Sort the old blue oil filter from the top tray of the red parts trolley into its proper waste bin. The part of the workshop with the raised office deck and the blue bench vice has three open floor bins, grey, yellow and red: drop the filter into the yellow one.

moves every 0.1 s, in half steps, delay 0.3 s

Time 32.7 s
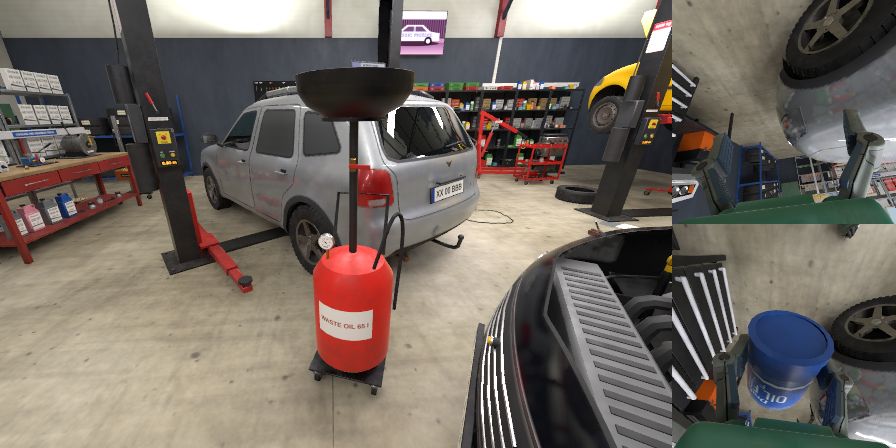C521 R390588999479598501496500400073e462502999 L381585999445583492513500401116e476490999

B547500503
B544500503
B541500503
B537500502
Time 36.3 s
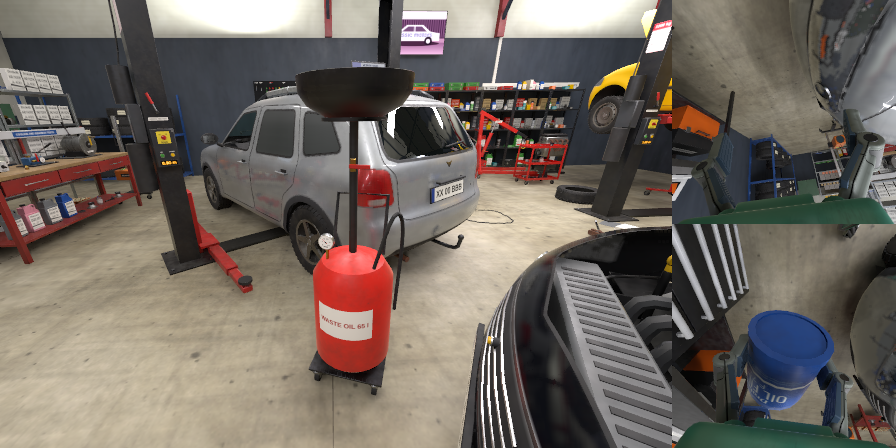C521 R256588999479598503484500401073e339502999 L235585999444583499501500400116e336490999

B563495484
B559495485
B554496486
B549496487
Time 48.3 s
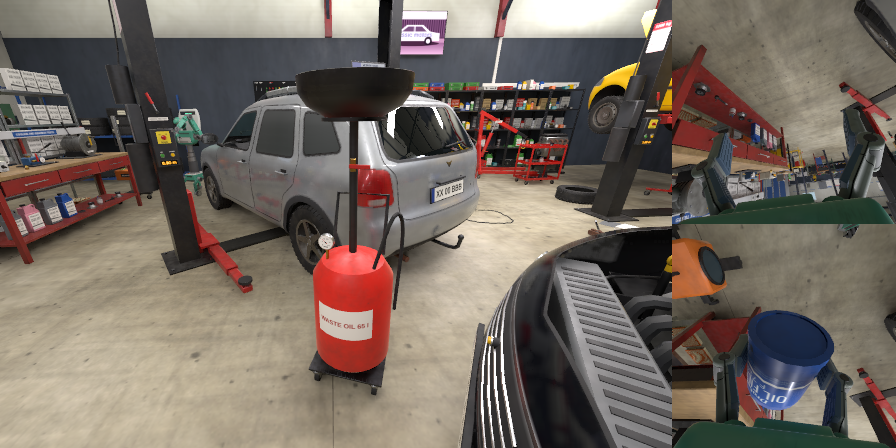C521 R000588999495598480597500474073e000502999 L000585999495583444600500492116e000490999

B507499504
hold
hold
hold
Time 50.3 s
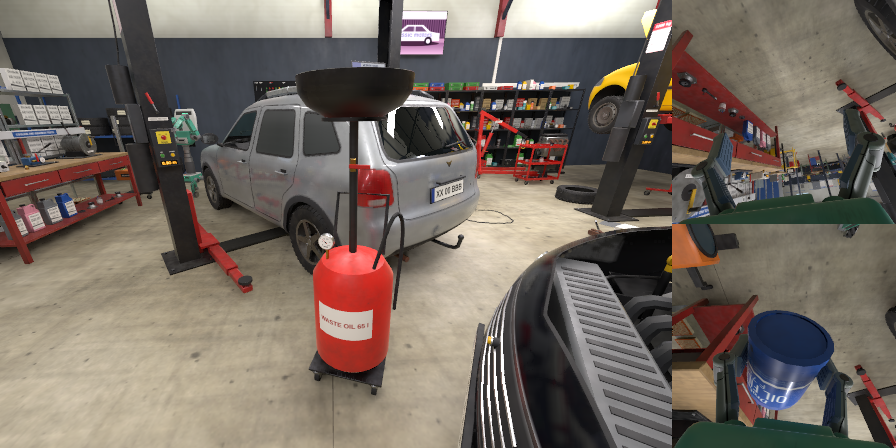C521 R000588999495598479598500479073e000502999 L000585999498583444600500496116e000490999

B544503506
B546503506
B549503507
B552504507
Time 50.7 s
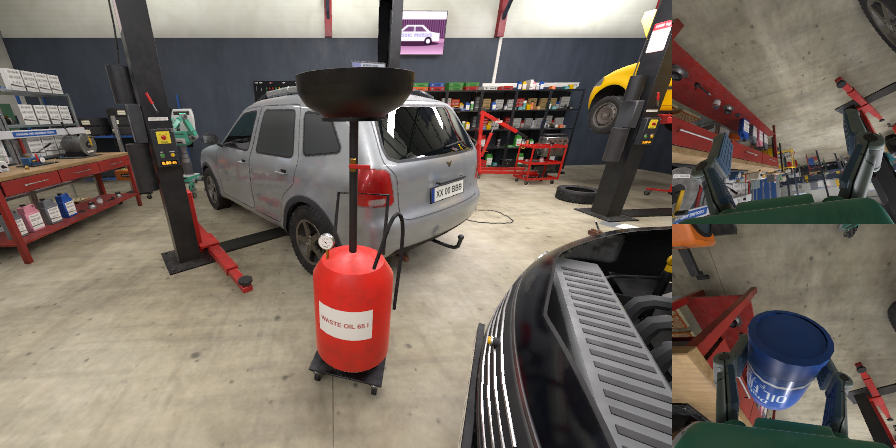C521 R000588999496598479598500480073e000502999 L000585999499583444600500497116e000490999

B555504508
B557504508
B559504508
B561504509
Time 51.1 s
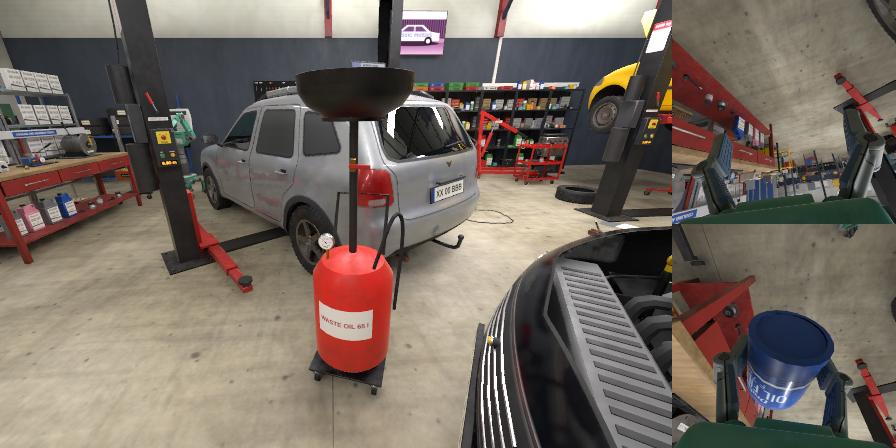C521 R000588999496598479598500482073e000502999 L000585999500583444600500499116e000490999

B563504509
B565504509
B566505509
B568505510
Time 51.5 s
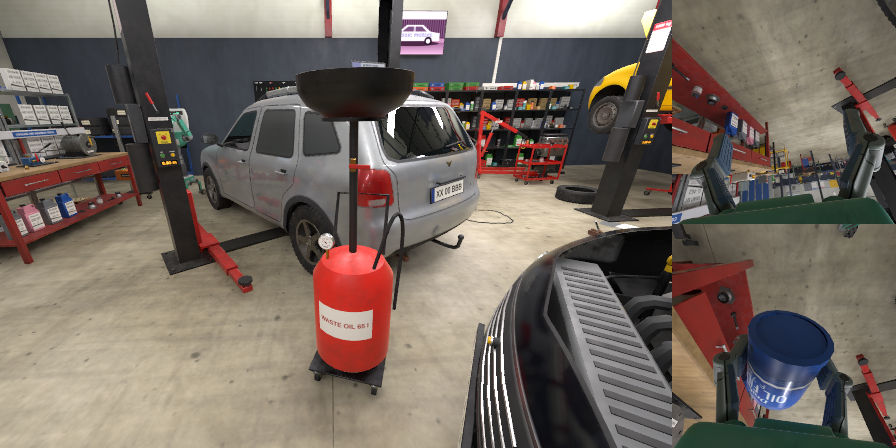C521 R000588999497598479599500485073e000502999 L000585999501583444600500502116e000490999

B570505510
B572505510
B572505510
B573505510
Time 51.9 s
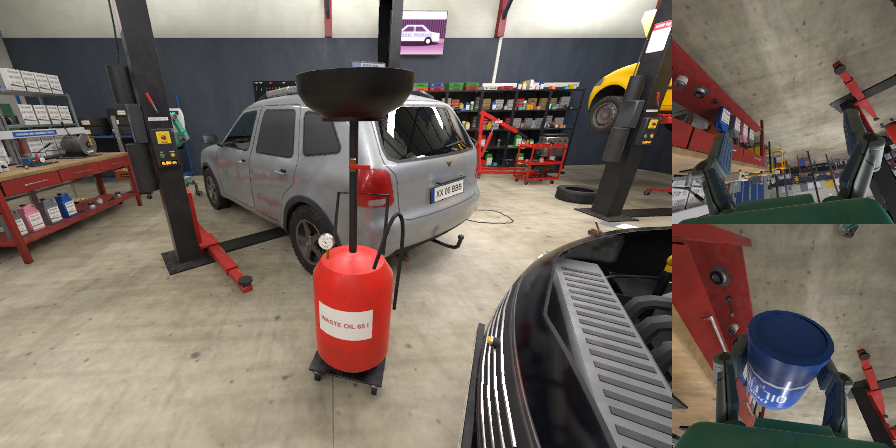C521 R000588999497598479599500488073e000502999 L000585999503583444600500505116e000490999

B574506511
B575506511
B575505510
B576505510
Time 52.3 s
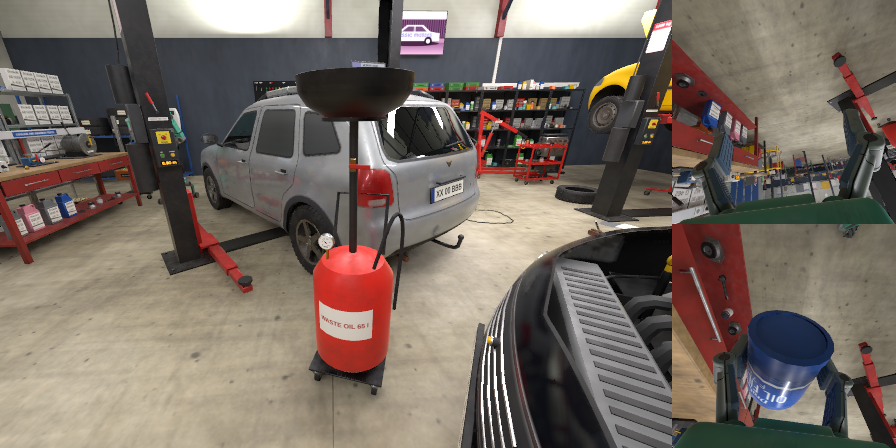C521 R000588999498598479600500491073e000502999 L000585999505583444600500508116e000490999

B576506511
B577506511
B576505511
B576505511
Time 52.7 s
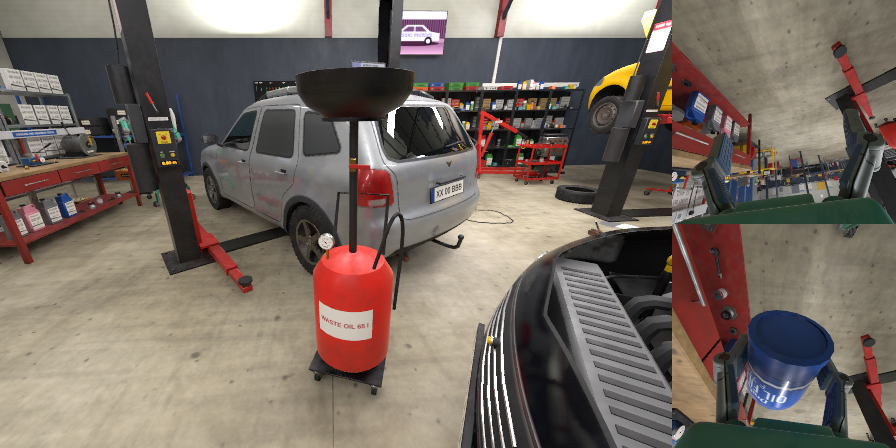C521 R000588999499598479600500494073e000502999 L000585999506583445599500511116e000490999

B576505511
B575506510
B574506510
B574505510
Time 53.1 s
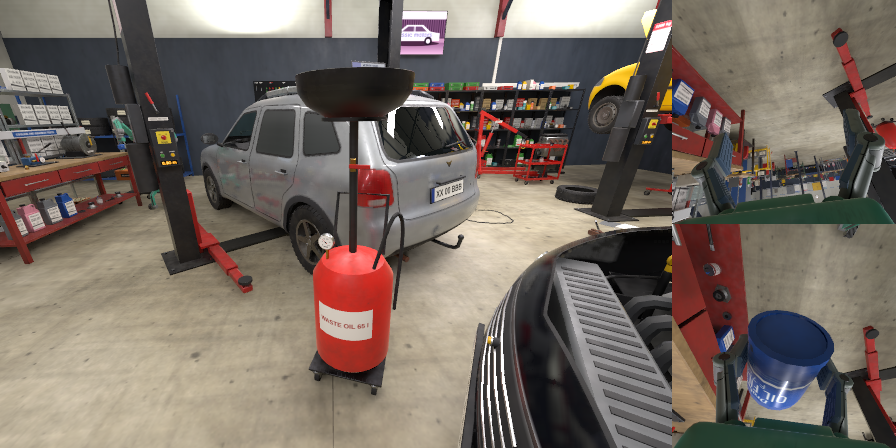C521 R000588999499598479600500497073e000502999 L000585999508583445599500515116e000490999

B573505511
B571505510
B570505510
B569505510
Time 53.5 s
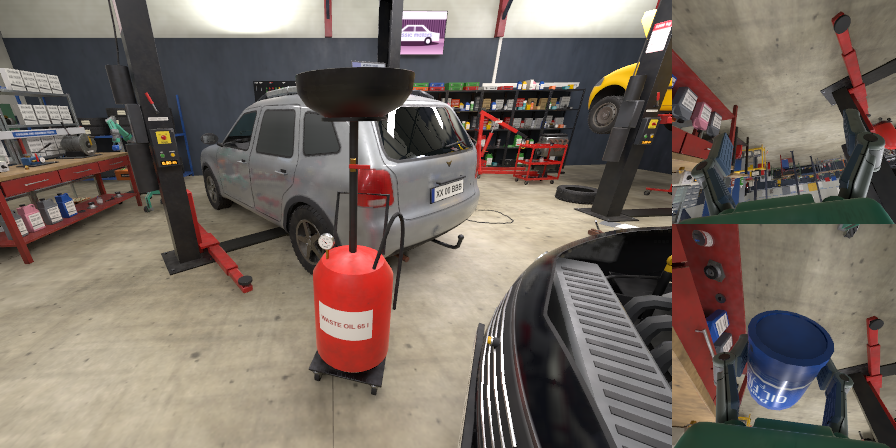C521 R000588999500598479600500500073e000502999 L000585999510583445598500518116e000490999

B567505509
B565504509
B564504509
B562504509
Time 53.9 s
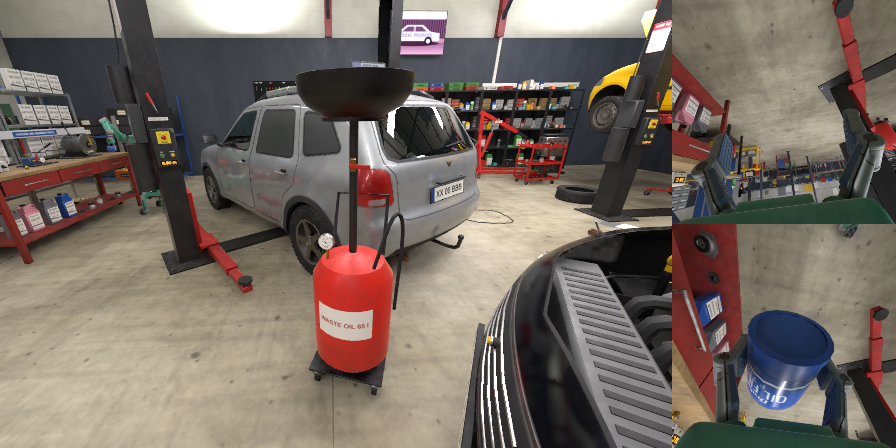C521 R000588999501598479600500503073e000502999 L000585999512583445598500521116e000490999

B560505508
B557504508
B555504508
B553504508
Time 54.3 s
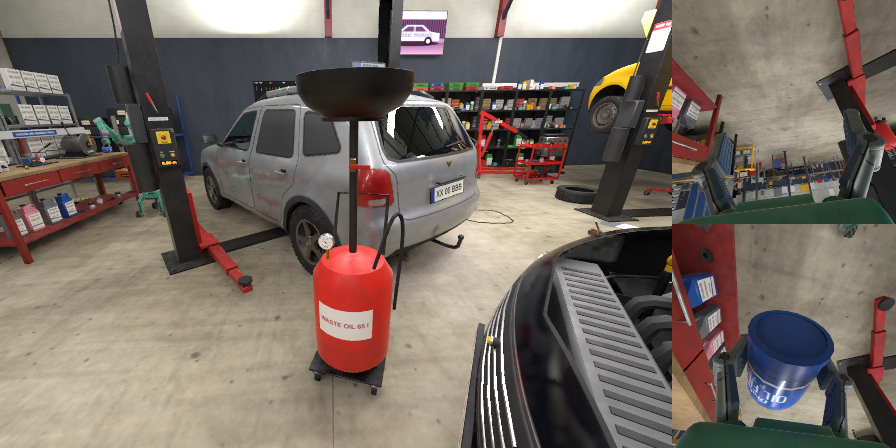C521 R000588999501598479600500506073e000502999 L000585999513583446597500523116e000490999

B550504507
B547503506
B544503506
B541502506
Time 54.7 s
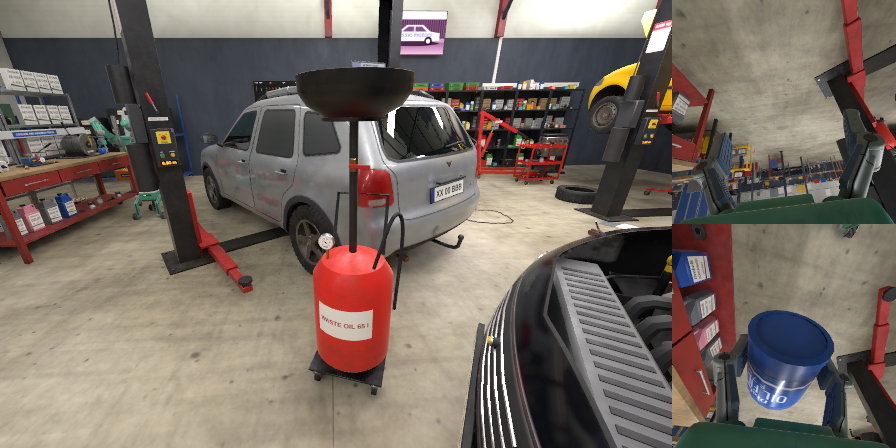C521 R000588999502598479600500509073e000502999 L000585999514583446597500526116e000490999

B539502506
B536502505
B533503504
B529502504
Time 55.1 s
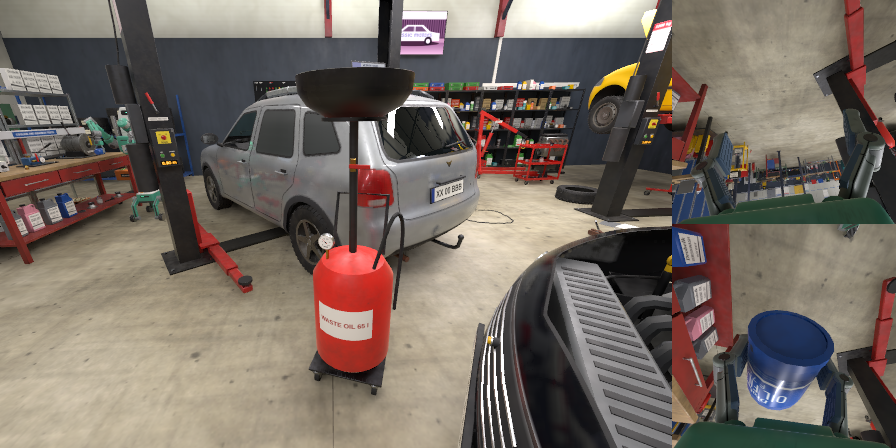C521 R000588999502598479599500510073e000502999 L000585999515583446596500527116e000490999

B526502504
B523502504
B519501503
B516501502
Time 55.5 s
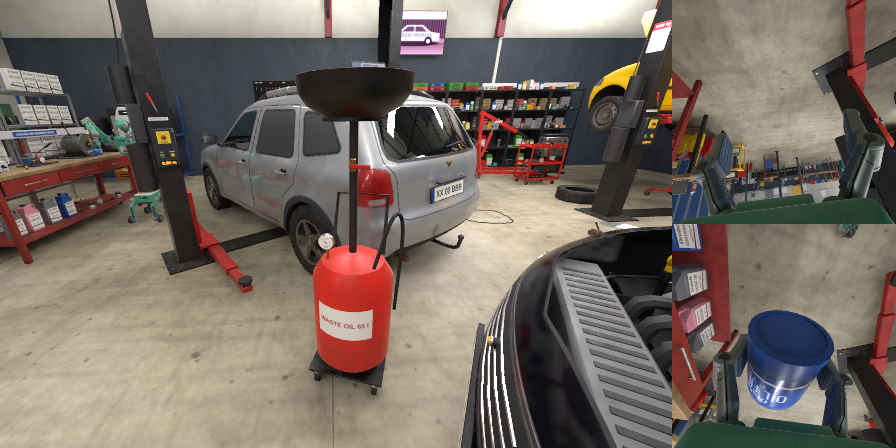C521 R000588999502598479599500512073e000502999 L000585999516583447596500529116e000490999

B513501502
B510501501
B506500501
hold
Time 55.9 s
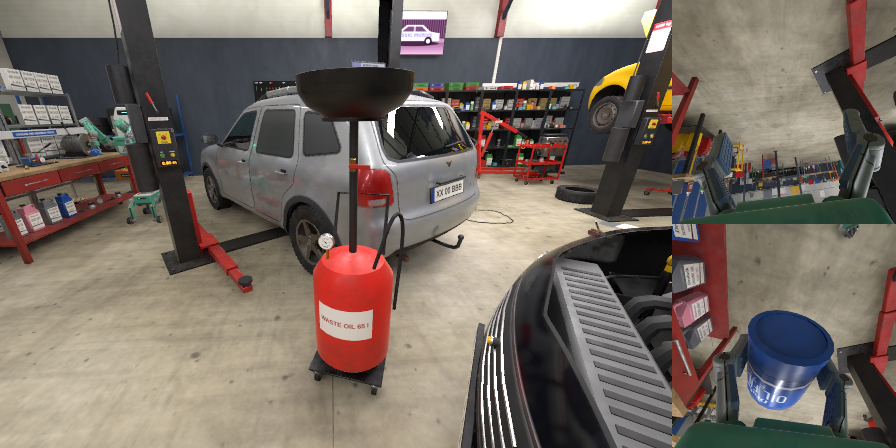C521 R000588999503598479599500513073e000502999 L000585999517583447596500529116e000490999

B502500500
B504500499
B508500500
B511500500
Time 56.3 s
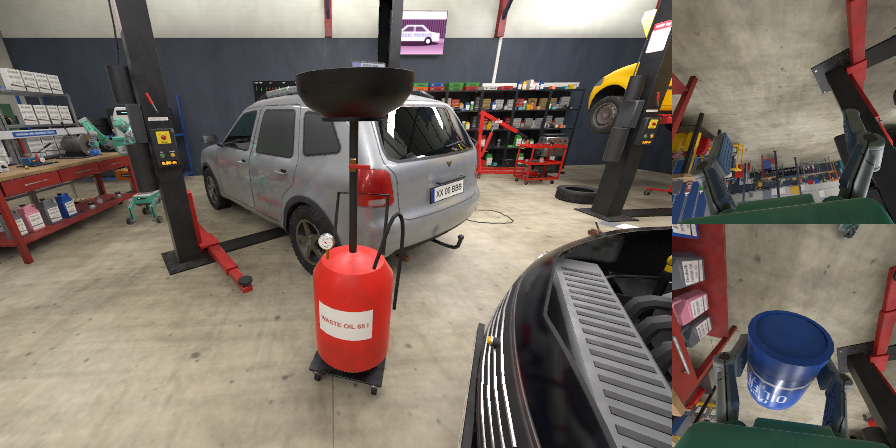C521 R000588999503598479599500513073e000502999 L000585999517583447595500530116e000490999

B515500500
B519500500
B523500499
B526500499
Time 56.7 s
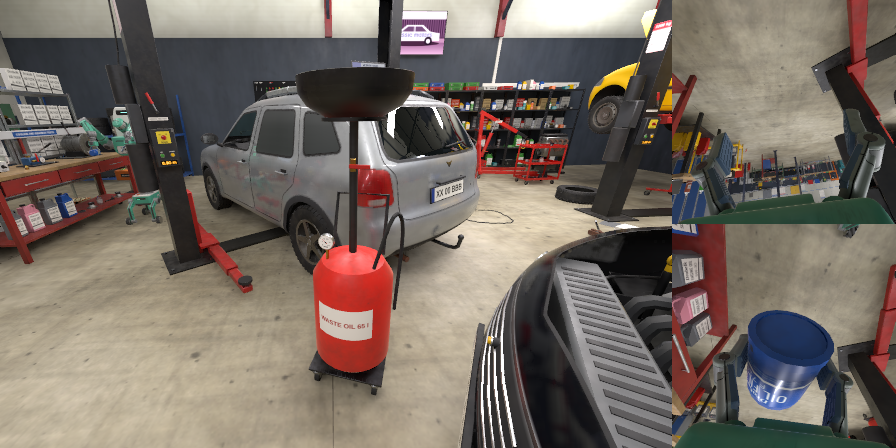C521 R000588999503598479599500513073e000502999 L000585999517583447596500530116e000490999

B529500500
B532500500
B535500499
B539500499
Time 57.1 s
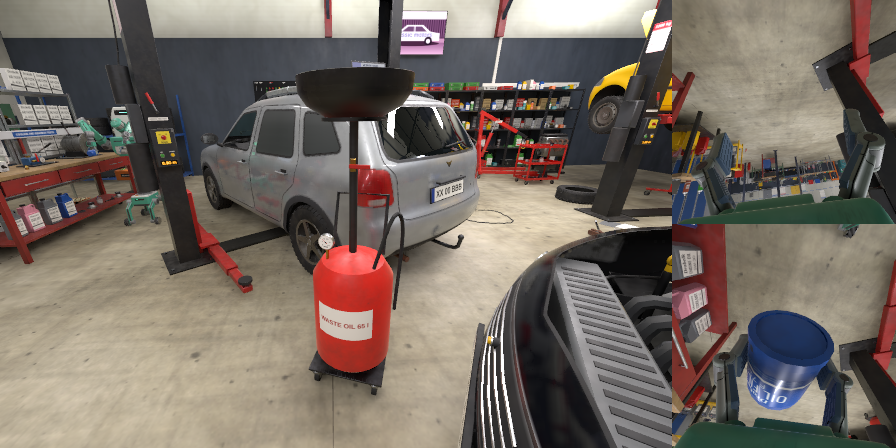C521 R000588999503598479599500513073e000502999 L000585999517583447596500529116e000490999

B542500499
B544500499
B547500500
B550501500
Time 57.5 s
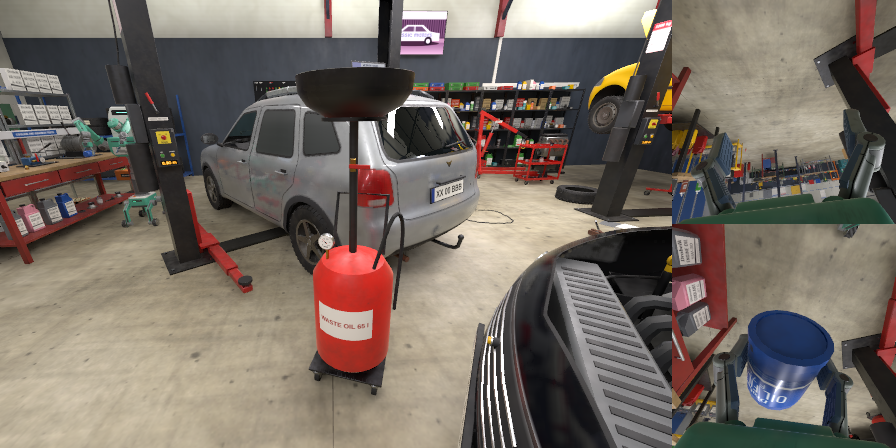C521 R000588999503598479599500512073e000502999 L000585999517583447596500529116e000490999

B553501499
B555500499
B558500499
B560500499
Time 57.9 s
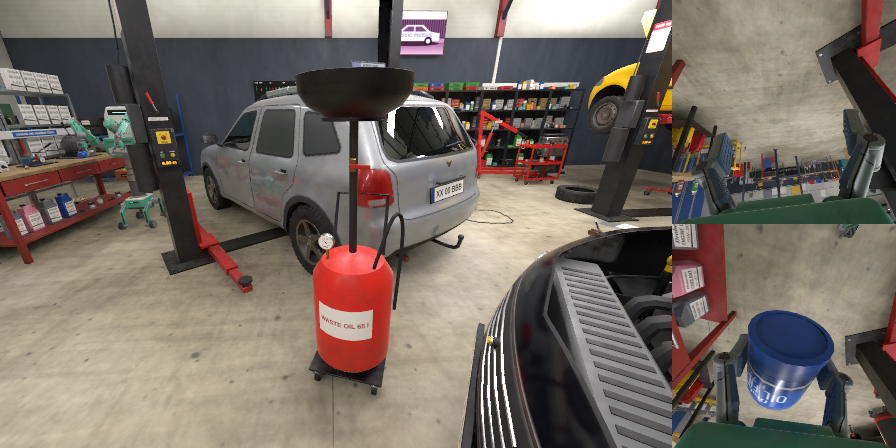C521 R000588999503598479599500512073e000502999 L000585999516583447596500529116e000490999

B562500499
B564500499
B566500499
B567500499
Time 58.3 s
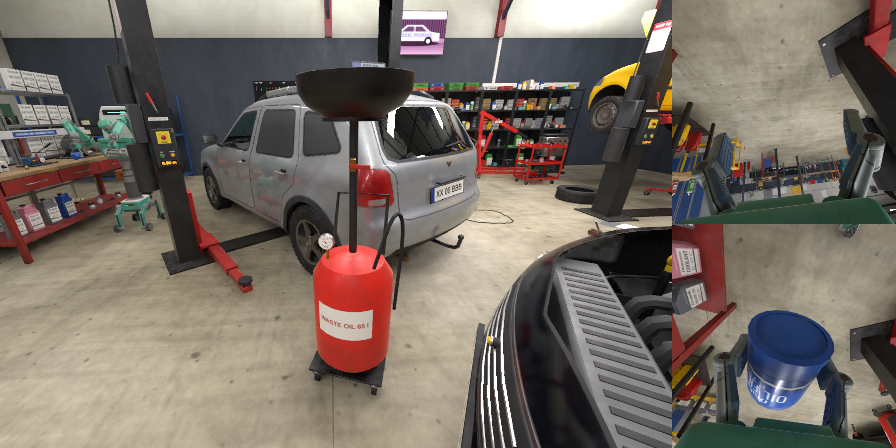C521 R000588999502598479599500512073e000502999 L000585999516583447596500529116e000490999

B569500499
B571500499
B572500499
B573501498
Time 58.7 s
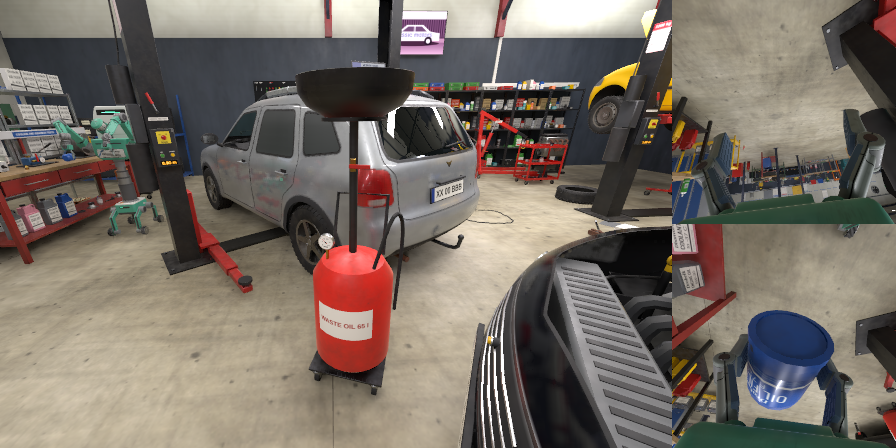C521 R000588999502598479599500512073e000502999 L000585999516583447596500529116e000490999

B574501498
B575500499
B576500499
B576500499
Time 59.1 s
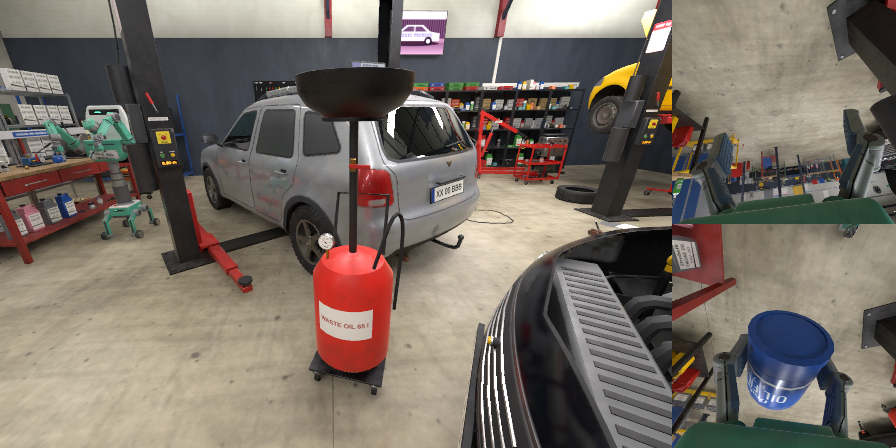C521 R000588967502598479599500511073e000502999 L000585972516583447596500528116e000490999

B576500499
B576500499
B576500499
B576500499
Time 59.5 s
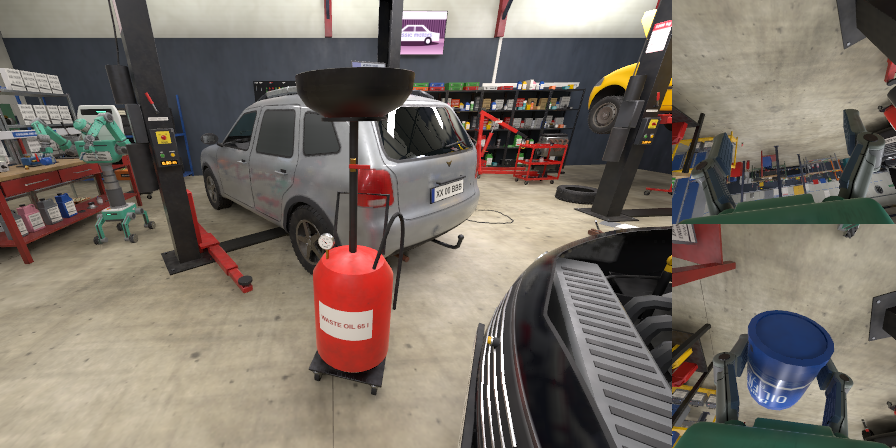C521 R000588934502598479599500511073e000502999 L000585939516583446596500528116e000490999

B576500498
B575501498
B575501499
B574500499
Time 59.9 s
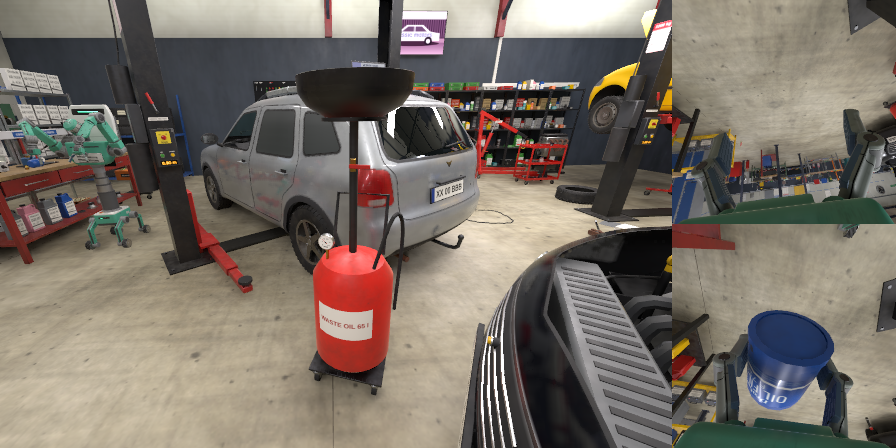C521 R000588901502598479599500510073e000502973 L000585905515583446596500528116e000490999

B572500499
B571500499
B570500499
B569500499
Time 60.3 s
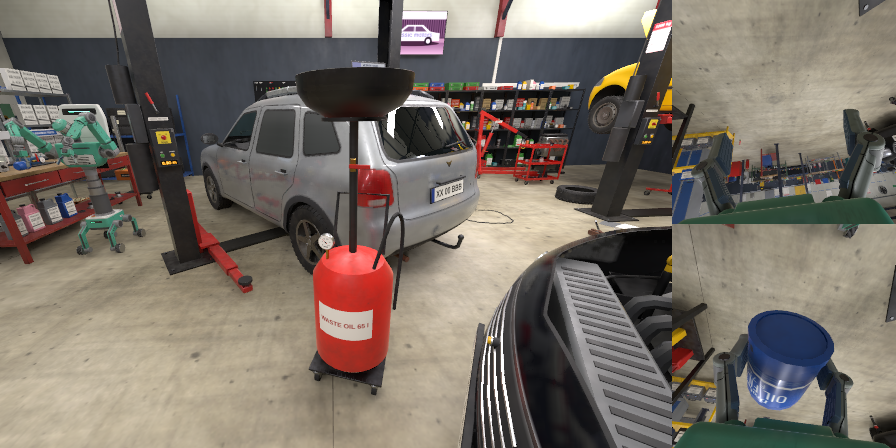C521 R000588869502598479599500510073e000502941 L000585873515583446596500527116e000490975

B567500499
B565500499
B563500499
B561501499
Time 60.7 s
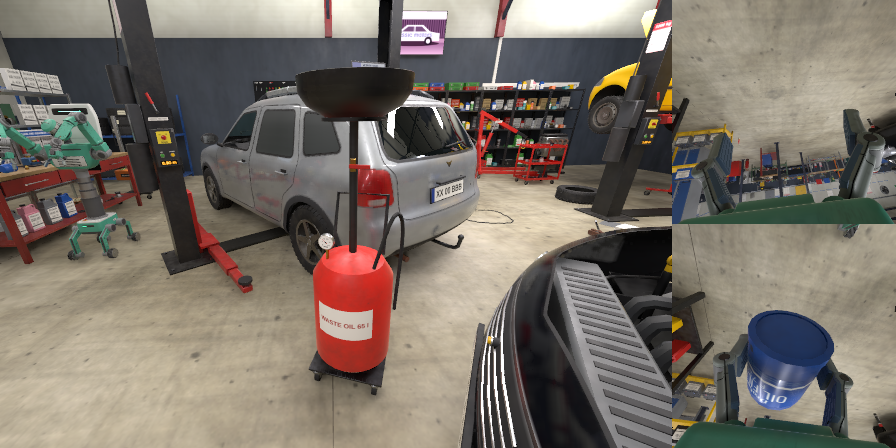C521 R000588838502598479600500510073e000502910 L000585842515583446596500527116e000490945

B559501499
B557500499
B554500499
B551500499
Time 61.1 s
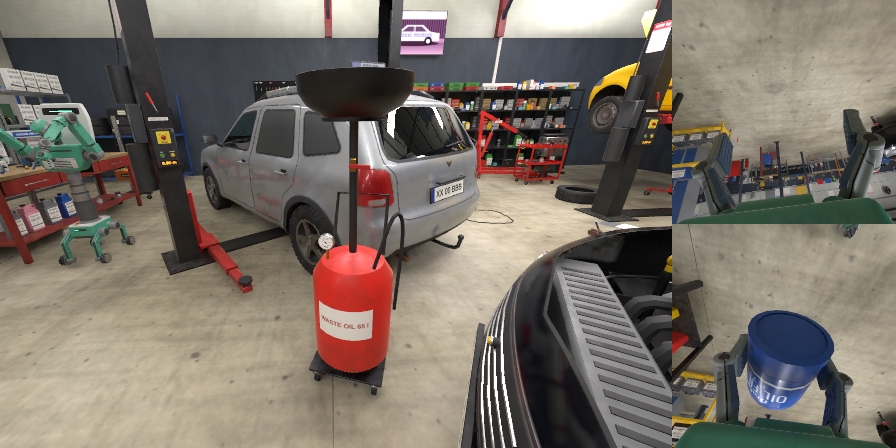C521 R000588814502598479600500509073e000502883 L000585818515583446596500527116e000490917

B549500499
B547500499
B544500499
B540500500
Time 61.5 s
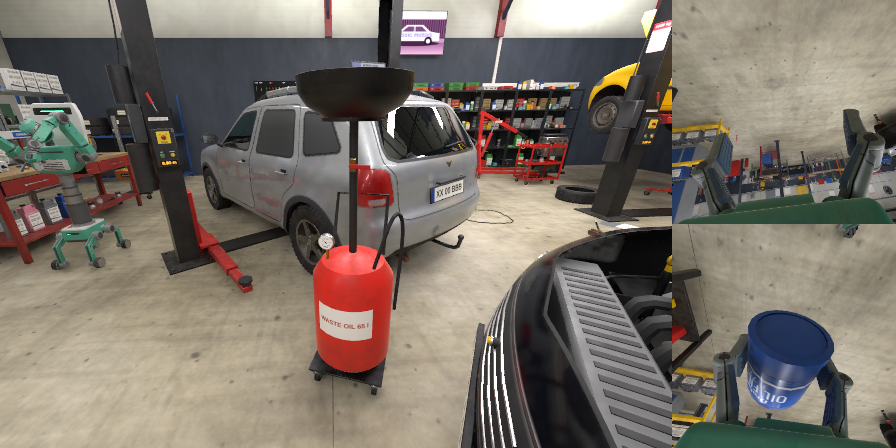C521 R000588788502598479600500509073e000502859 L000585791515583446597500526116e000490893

B537500500
B534500499
B531500499
B527500500
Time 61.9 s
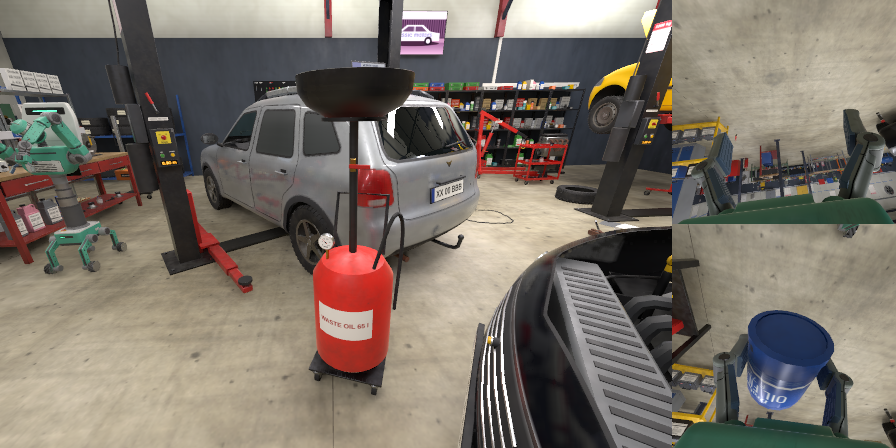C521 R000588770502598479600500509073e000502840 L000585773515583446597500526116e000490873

B524500500
B521500500
B517500500
B514500499
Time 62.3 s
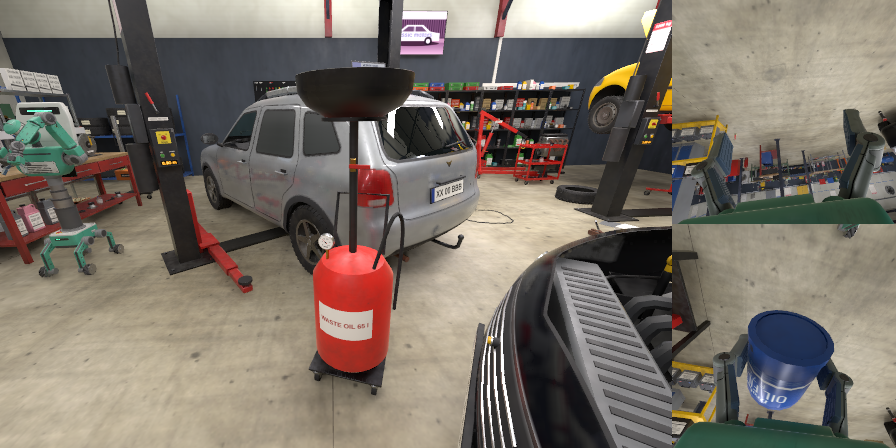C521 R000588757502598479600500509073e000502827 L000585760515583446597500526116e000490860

B510500499
B507500500
hold
B502501500
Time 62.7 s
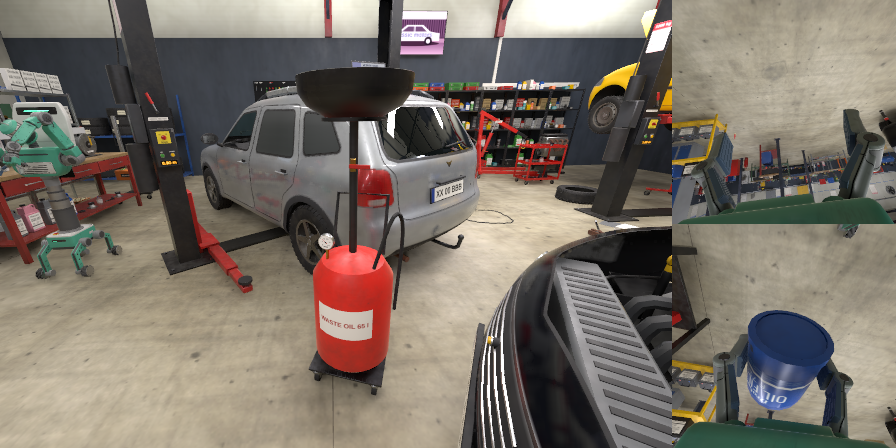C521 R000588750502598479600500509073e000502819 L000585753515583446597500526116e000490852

B503501500
B507500499
B511500499
B515500499
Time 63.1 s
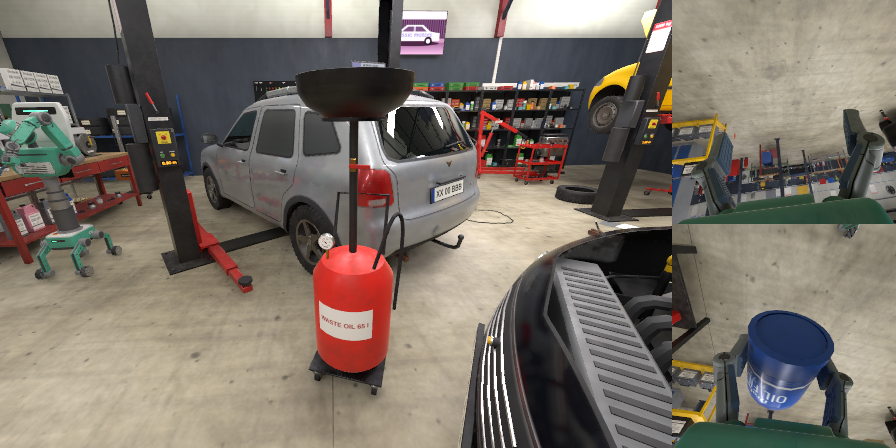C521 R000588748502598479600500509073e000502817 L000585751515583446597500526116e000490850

B518500499
B521500498
B525500498
B528501498
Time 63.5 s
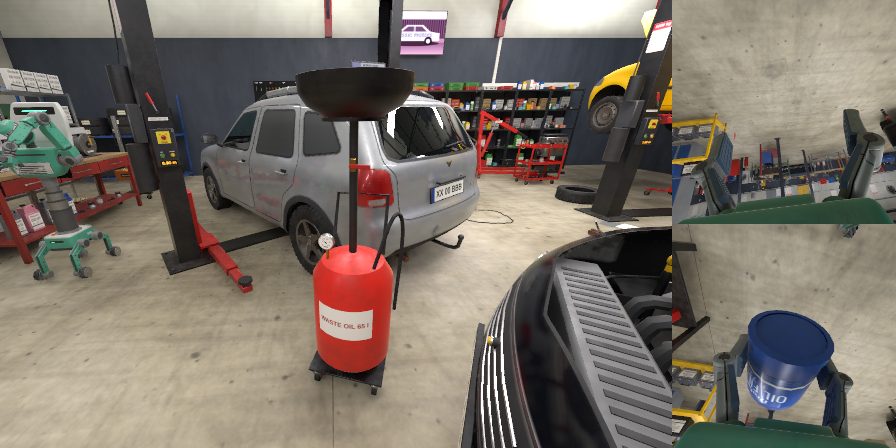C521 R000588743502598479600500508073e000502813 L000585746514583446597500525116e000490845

B531501498
B535501497
B538500497
B541500497
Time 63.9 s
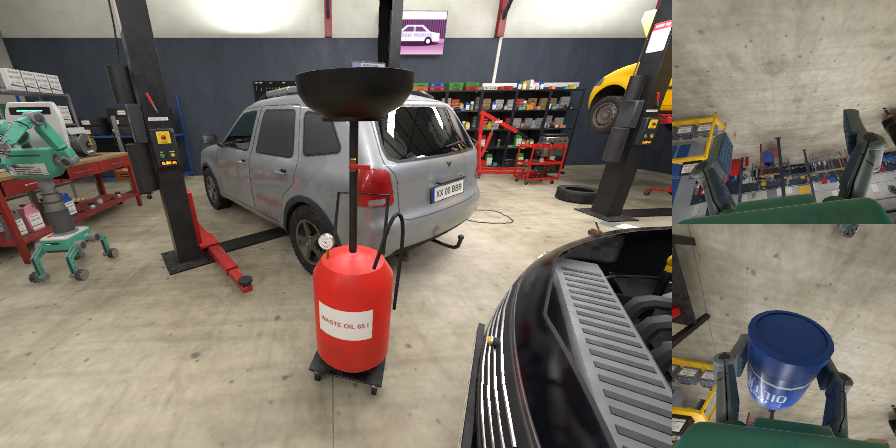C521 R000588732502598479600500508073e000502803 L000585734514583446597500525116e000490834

B544500497
B547501497
B549501496
B552501496
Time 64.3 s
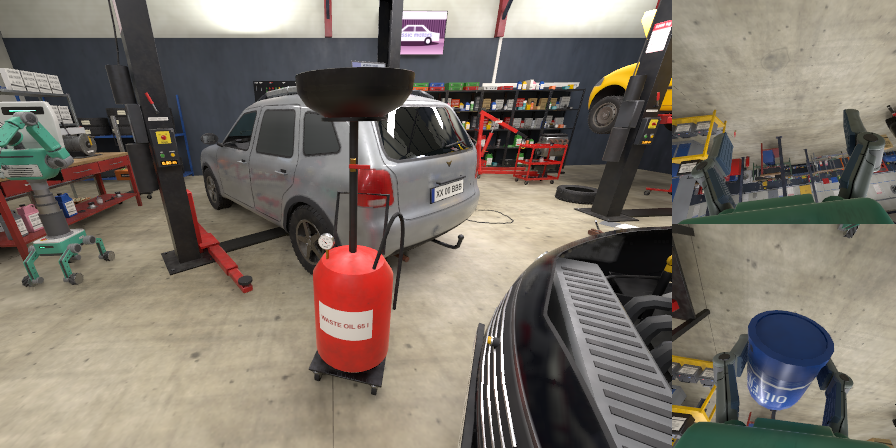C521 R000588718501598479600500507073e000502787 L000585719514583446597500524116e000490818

B554501496
B557501496
B559500495
B562500495
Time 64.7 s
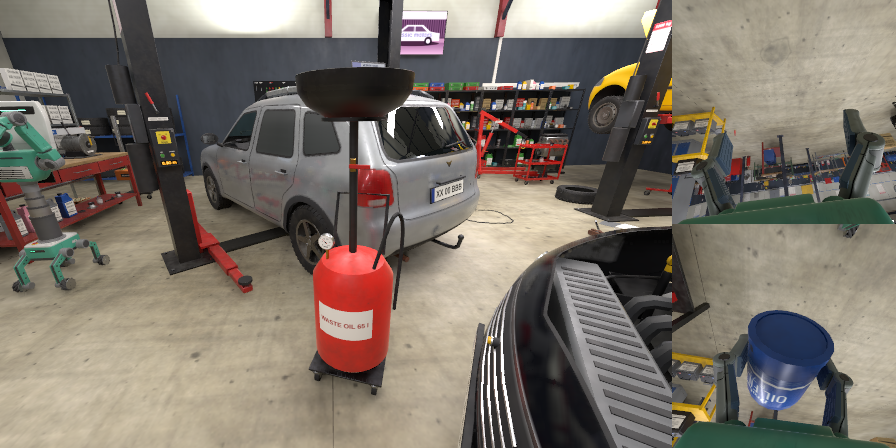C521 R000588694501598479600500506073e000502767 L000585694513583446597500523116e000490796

B563501495
B565501495
B567501495
B569501495
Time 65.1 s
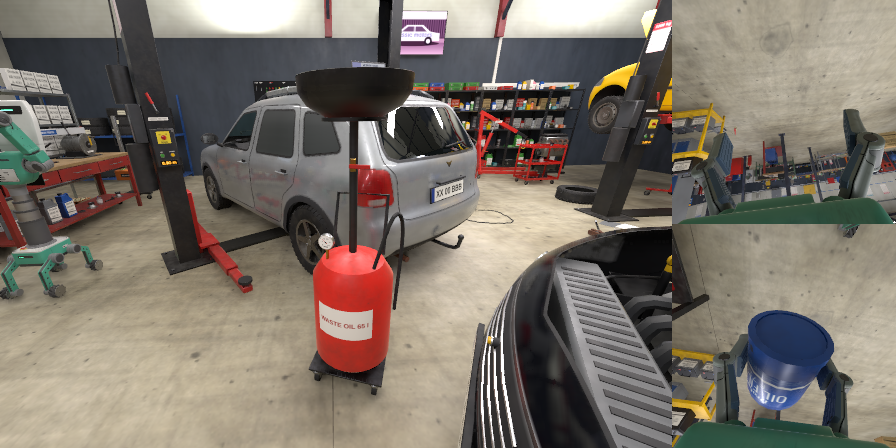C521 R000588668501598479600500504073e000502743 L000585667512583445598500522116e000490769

B570501495
B572500495
B573500494
B574501494
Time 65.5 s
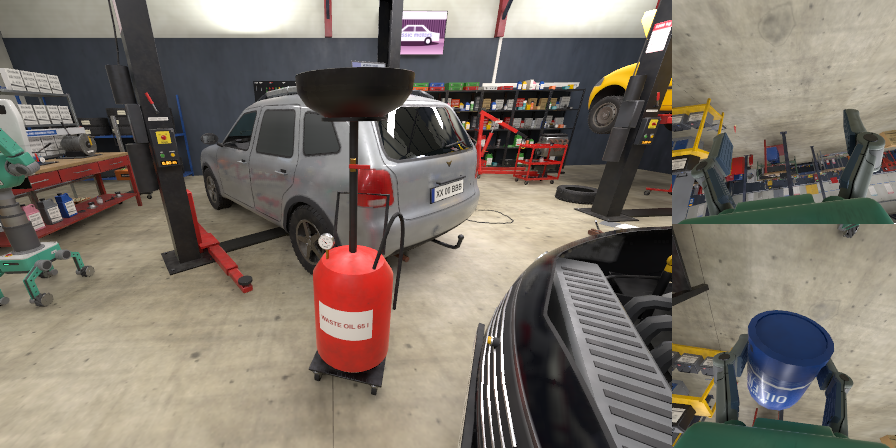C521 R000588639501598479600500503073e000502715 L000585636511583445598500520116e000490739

B575501494
B576501494
B576501495
B576501495
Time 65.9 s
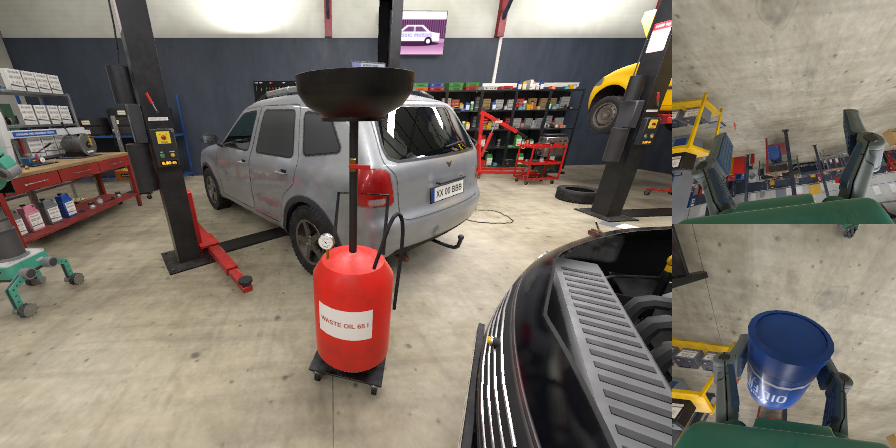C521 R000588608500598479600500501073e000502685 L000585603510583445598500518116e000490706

B576501494
B576501494
B576501494
B575501494
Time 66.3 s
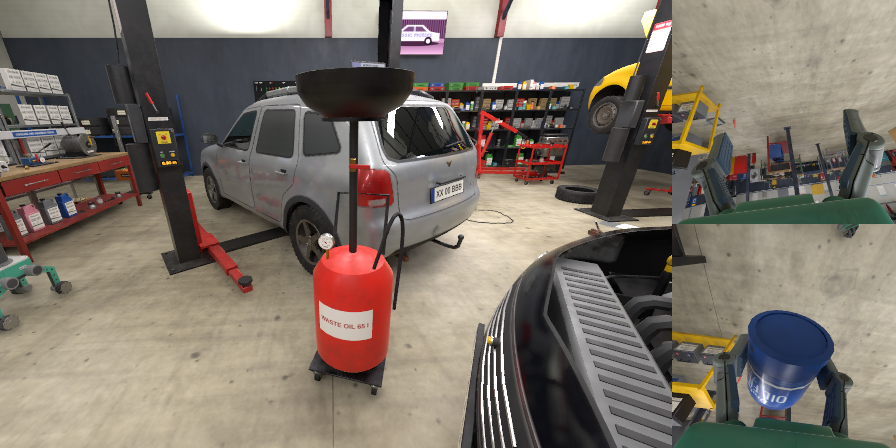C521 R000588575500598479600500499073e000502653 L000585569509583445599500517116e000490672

B575501494
B575500495
B574500495
B573501494
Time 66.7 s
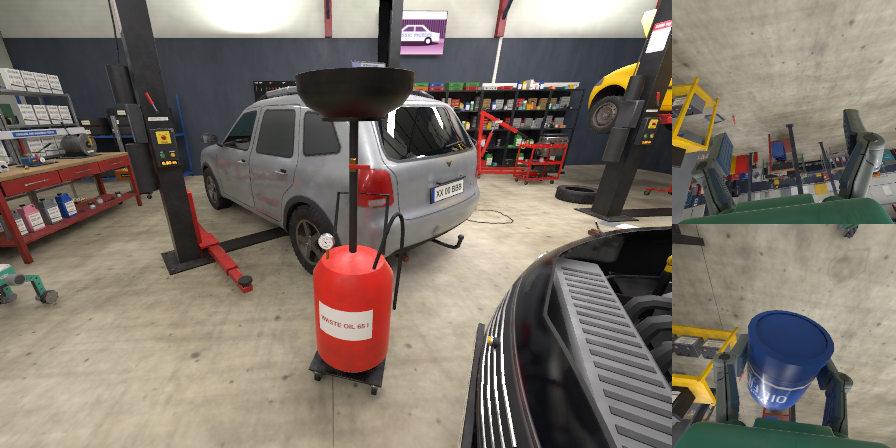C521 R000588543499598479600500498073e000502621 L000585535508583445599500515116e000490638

B572501494
B570501495
B569501495
B568501495
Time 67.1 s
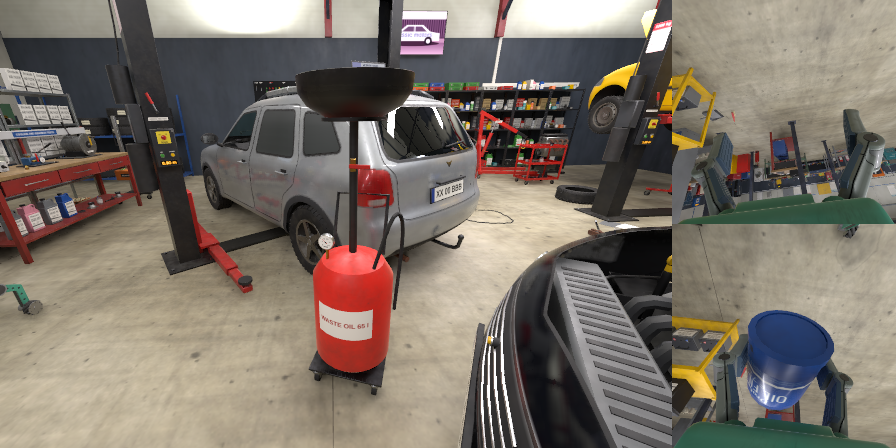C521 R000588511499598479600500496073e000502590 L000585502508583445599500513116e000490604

B566501495
B564501495
B562500495
B560500495
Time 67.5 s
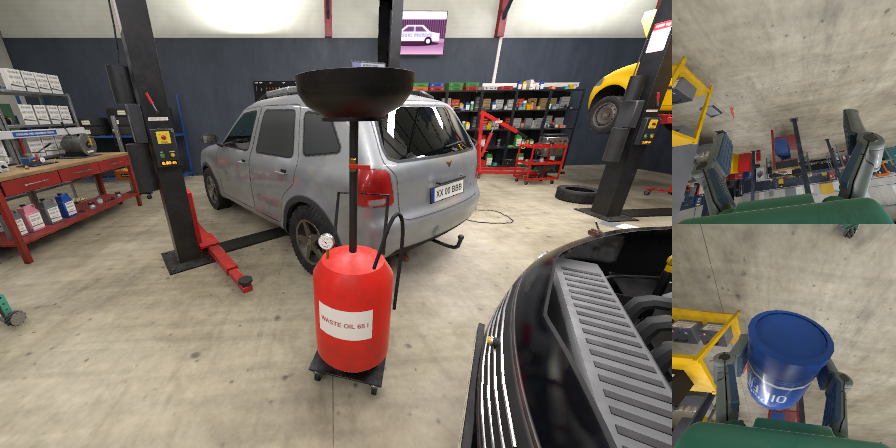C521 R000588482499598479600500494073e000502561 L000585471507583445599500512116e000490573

B558501496
B556501496
B553501496
B550501496
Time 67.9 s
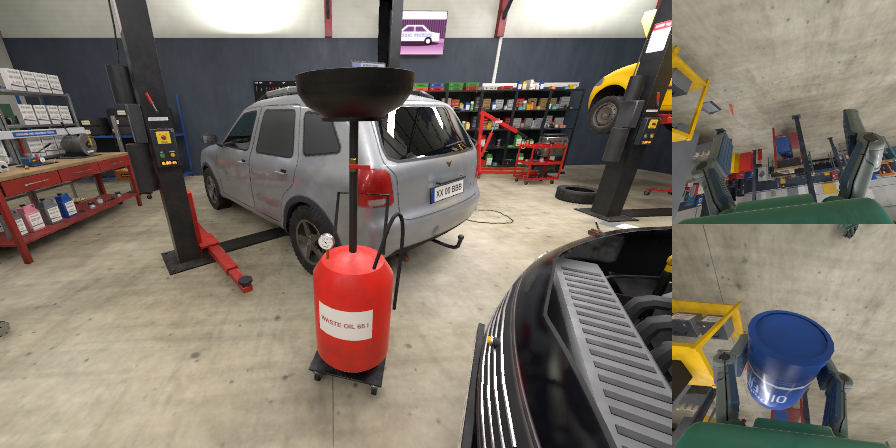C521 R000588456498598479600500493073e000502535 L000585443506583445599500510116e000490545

B548501496
B545500497
B542500497
B539500497
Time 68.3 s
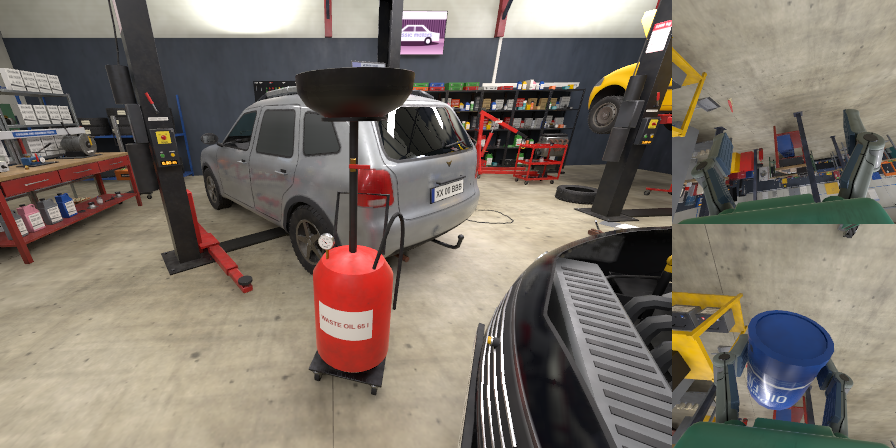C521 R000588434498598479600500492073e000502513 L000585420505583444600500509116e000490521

B536501497
B532501498
B529500498
B526500498
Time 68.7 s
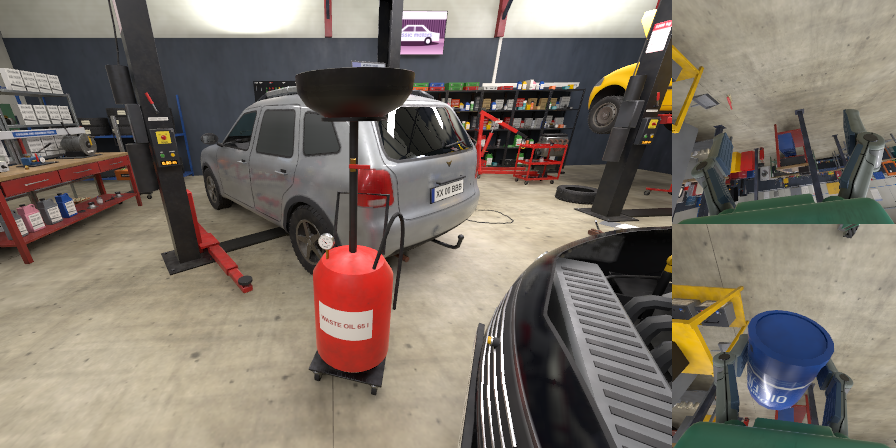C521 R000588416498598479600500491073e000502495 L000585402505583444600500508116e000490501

B523500498
B519500498
B516500499
B512501499
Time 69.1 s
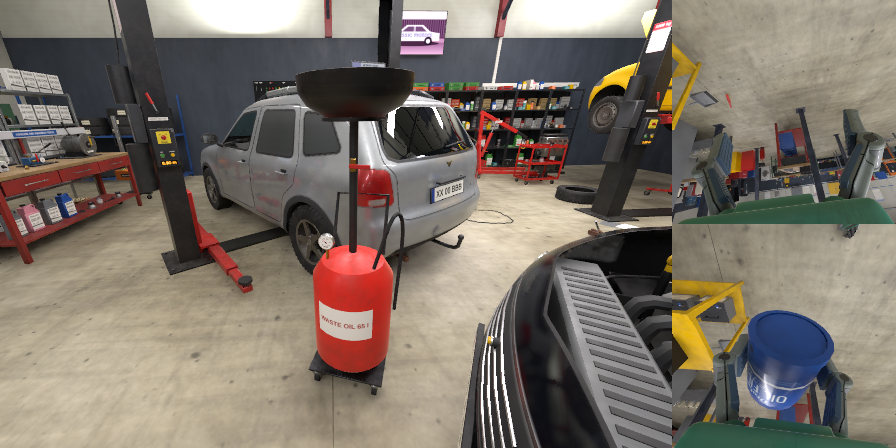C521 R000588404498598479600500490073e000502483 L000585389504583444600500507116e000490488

B509501499
B505500500
hold
hold
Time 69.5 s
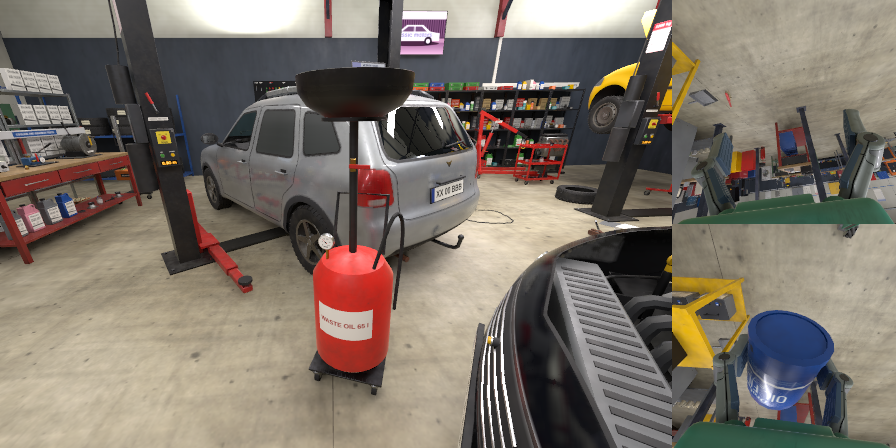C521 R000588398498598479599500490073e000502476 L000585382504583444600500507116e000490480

hold
B501500500
B504501500
B507501500
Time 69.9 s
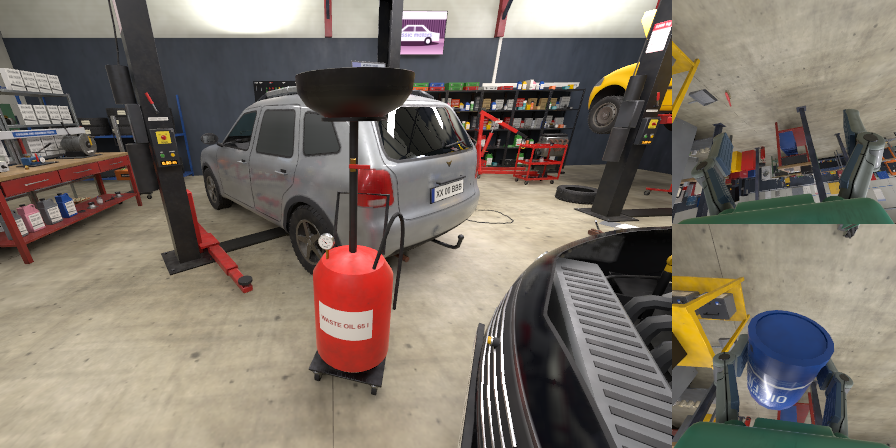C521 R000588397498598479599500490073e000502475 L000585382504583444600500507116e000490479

B511501499
B514502499
B518503499
B521503500
